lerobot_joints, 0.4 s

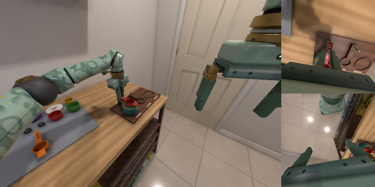R joints 145 39 -90 112 -95 127 -148, 384 -150 278, 0 0 -100, 0 100 0, 110. L joints 108 27 -84 66 -132 122 60, 635 198 96, 0 0 -100, 89 -46 0, 17. Torso joints 219. Base. Camera 208 14 411, 82 13 -55, 15 -99 0
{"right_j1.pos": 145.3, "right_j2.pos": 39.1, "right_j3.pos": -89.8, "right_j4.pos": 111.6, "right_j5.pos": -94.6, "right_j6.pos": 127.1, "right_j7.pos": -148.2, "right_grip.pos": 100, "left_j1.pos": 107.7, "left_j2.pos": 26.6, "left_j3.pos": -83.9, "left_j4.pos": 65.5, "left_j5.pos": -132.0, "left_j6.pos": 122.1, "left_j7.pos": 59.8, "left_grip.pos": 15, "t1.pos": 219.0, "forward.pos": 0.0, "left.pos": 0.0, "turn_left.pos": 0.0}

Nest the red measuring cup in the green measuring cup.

{"right_j1.pos": 145.3, "right_j2.pos": 39.1, "right_j3.pos": -89.8, "right_j4.pos": 111.6, "right_j5.pos": -94.6, "right_j6.pos": 127.1, "right_j7.pos": -148.2, "right_grip.pos": 100, "left_j1.pos": 106.6, "left_j2.pos": 26.9, "left_j3.pos": -83.6, "left_j4.pos": 66.3, "left_j5.pos": -132.2, "left_j6.pos": 121.2, "left_j7.pos": 60.6, "left_grip.pos": 0, "t1.pos": 219.0, "forward.pos": 0.0, "left.pos": 0.1, "turn_left.pos": 0.0}
